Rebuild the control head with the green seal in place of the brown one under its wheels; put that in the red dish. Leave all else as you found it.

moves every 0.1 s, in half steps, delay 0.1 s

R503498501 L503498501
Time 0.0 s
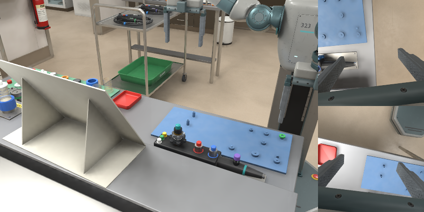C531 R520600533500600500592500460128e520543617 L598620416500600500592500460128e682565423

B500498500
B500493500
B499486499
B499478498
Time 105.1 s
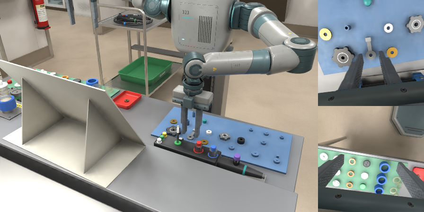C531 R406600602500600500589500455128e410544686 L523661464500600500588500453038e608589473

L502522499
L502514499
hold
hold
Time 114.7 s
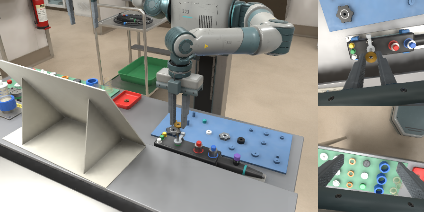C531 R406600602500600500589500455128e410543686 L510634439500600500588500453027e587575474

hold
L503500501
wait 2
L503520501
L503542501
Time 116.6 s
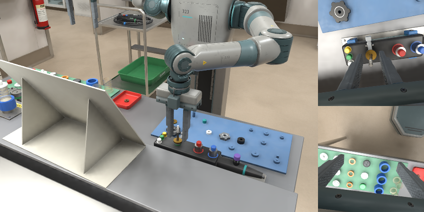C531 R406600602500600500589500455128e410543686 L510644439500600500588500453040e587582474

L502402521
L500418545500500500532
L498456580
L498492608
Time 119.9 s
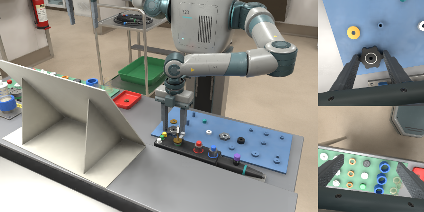C531 R406600602500600500589500455128e410544686 L508665473500600500588500453059e593592473

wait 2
L503474501e496482500
L503444501e497464499
Re497500497 L502406499e497444499
L503380497e498432501
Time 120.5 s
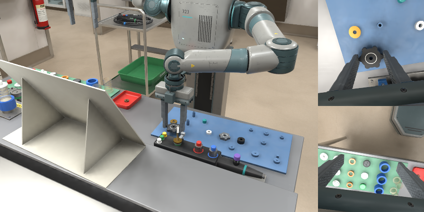C531 R406600602500600500589500455128e410543686 L508660473500600499588500453059e593590473

L502366482
L505368462502500499500
L508390431
L508412403
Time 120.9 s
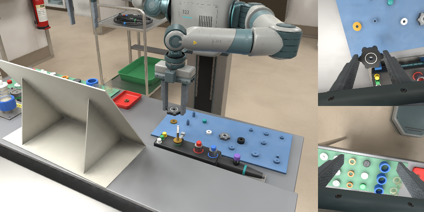C531 R406600602500600500589500455128e410544686 L508638469500600500588500453059e593578474

L510438381
L509460372
L511488384e467490504
L509514407
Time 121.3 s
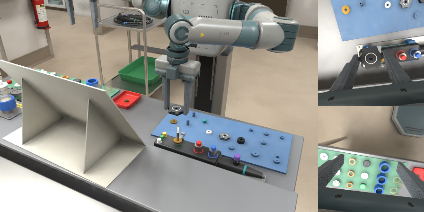C531 R406600602500600500589500455128e410544686 L509628449500600502588501453059e590572474

L508526441
L504530473
L503528492
L504524499
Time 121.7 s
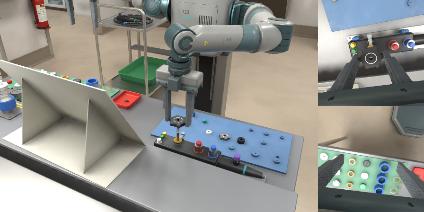C531 R406600602500600500589500455128e410544686 L510632439500600501588500453059e587573475

L503516501
hold
hold
hold
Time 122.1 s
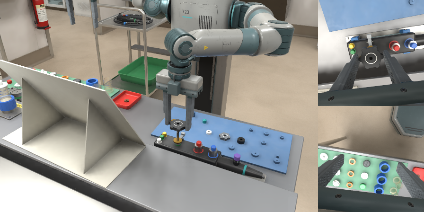C531 R406600602500600500589500455128e410544686 L510635439500600500588500453059e587575474

hold
L503518501
L503538501
L504558500
L504562500
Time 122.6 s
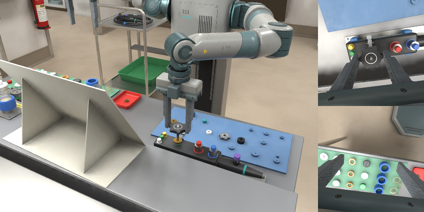C531 R406600602500600500589500455128e410544686 L510639439500600500588500453059e587577474

L504552500
L503536501500500500514
L503518501
hold
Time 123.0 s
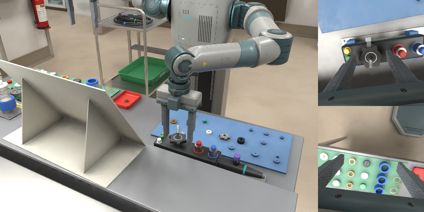C531 R406600602500600500589500455128e410544686 L510647439500600500588500453073e588582474

hold
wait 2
L503476501
L503450501
L503420501e498456505
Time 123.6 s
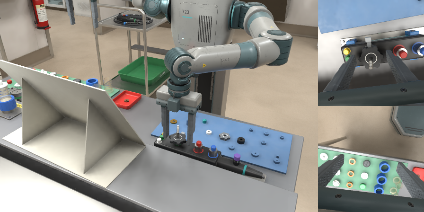C531 R406600602500600500589500455128e410544686 L510647439500600500588500453073e587583474

L506406504e496446506
L517406517
L534422534500500500460
L559458559
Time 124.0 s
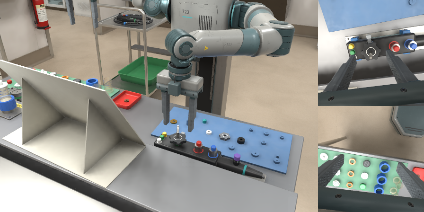C531 R406600602500600500589500455128e410544686 L510633440500600500588500453073e588574474

L579490577
L590512590e609512499
L594520595e611510505
L592532595
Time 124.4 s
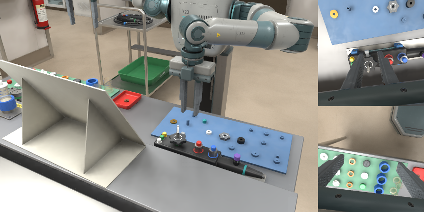C531 R406600602500600500589500455128e410544686 L522629451500600499588500453033e603573474

L587546593
L575570578
L560594561
L538612539
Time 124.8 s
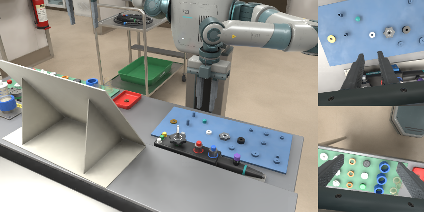C531 R406600602500600500589500455128e410544686 L536636466500600499588500453033e621577475

L521618522
L511600511e509546501
L506576504e503536501
L503542503e500518500
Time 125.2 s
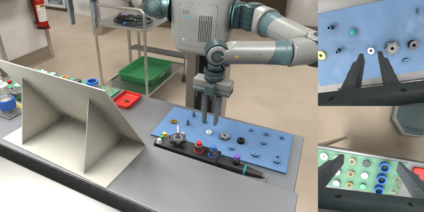C531 R406600602500600500589500455128e410544686 L541657471500600500588500453033e626588476

hold
hold
hold
hold
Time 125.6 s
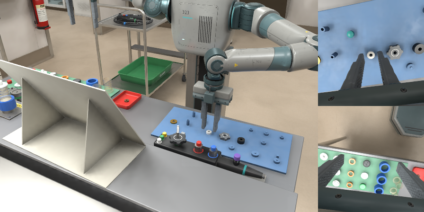C531 R406600602500600500589500455128e410544686 L541661471500600500588500453033e626589476

L503510501
L503520501
L503524501
L502522499
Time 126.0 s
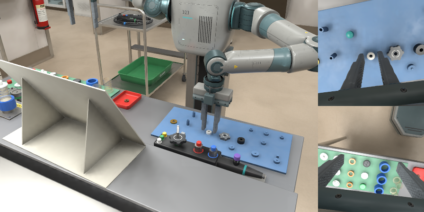C531 R406600602500600500589500455128e410544686 L541663471500600500588500453033e626590476

hold
L501506502
hold
L501500502498500501468
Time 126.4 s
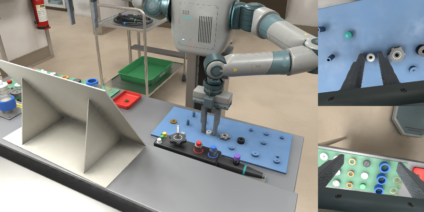C531 R406600602500600500589500455128e410544686 L541665471500600500588500453033e626591476

hold
L503498501
hold
hold
hold
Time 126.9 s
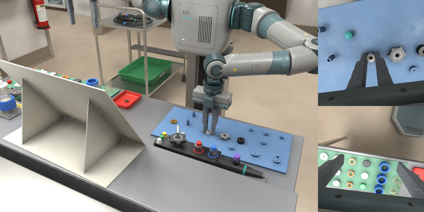C531 R406600602500600500589500455128e410544686 L541665471500600499588500453019e626591476

L503474501
L503446501
L500410500
L499384498
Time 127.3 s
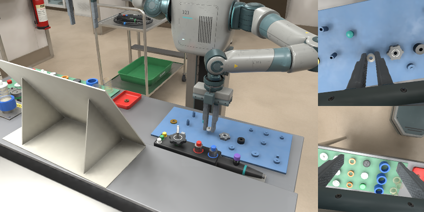C531 R406600602500600500589500455128e410544686 L541660471500600499588500453019e626590476

L489372487
L475374473502500499500e464432495
L452392452
L433416431
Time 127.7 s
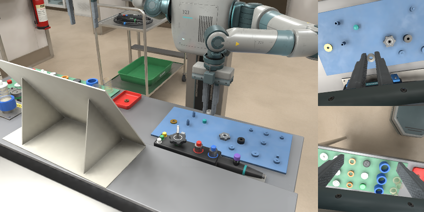C531 R406600602500600500589500455128e410544686 L538639468500600500588500453019e624580476

L418442416
L411462408
L409472402
L410480406e379486502
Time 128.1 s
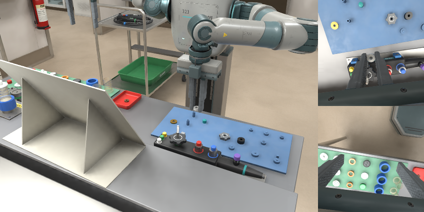C531 R406600602500600500589500455128e410544686 L524629454500600501588500453019e608573474

L424500420e393494505
L444520438
L469532463
L488532481
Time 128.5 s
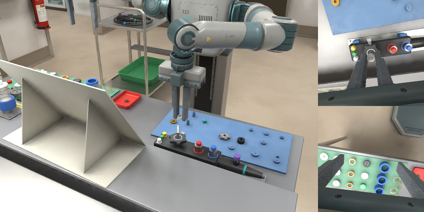C531 R405600602500600500589500455128e410544686 L511629441500600501588500453019e589572475

L500528494
L502522499
L503514501
hold
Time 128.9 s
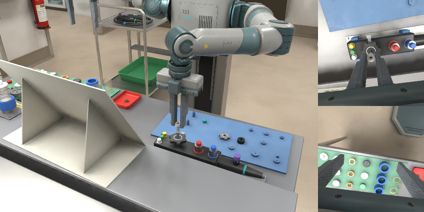C531 R406600602500600500589500455128e410544686 L510634439500600500588500453019e587575474

L503502501
hold
hold
L503514501
L503532501
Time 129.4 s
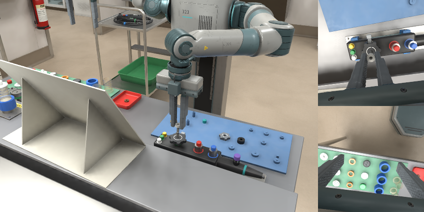C531 R406600602500600500589500455128e410544686 L510635439500600500588500453019e587576474

L503546501
L503548501
L503540501
L503528501500500500513
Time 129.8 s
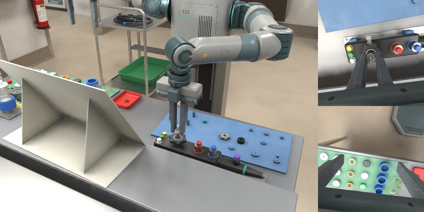C531 R406600602500600500589500455128e410544686 L510643439500600500588500453019e588581474

L503514501
hold
hold
hold
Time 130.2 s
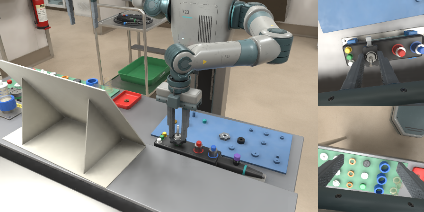C531 R406600602500600500589500455128e410544686 L510645439500600500588500453032e588582474

hold
L503476501
L503450501e497472503
L503418501e496454506
L508406505e500448506
